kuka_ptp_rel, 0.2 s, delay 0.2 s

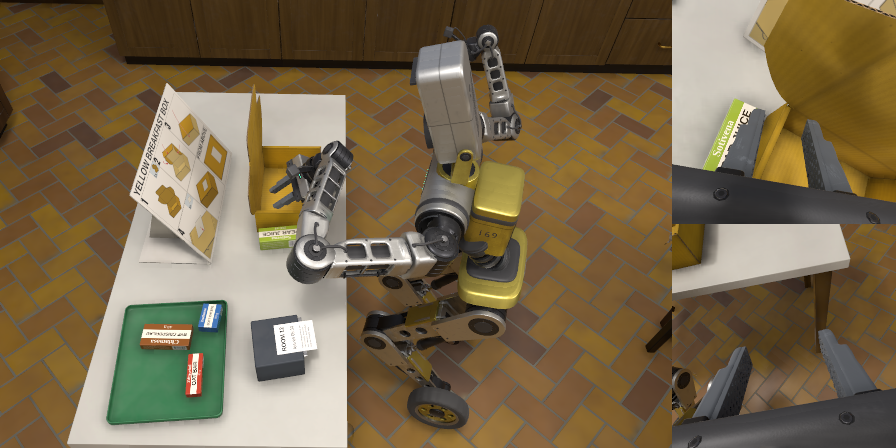R joints -37 46 104 125 -67 110 -17, 193 -456 174, 70 25 -67, 34 -94 0, 60. L joints 106 35 -86 123 -118 103 119, 465 133 162, 69 20 -69, 51 -82 26, 34. Torso joints 235. Base. Camera 45 1075 1287, 17 -62 -77, -96 -29 2

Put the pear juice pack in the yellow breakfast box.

L: PTP_REL {A1 -0.11, A2 0.10, A3 0.09, A4 -0.23, A5 0.51, A6 -0.14, A7 -0.58}
